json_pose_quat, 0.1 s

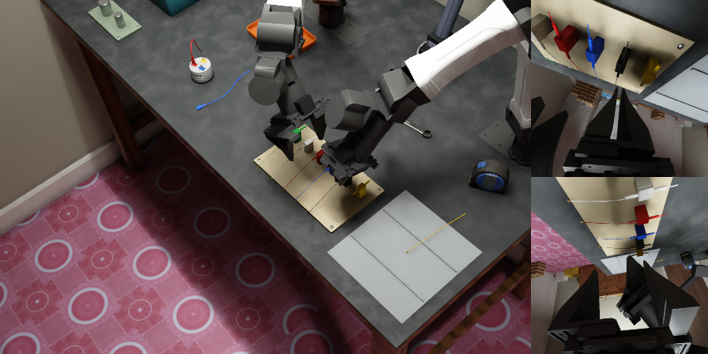R 441 34 916, 0 58 -82, -100 1 0, 75. L 419 118 863, 53 -16 -83, -2 98 -20, 7. Camera 947 675 1933, -32 -50 -81, -77 63 -9
{"right": {"position": [0.441, 0.034, 0.916], "rotation": [0.214, -0.671, 0.676, 0.214], "gripper": 0.075}, "left": {"position": [0.419, 0.118, 0.863], "rotation": [0.273, -0.035, 0.957, -0.095], "gripper": 0.007}}

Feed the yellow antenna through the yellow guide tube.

{"right": {"rotation": [0.214, -0.672, 0.676, 0.214]}, "left": {"position": [0.404, 0.148, 0.870], "rotation": [0.262, -0.021, 0.961, -0.082]}}
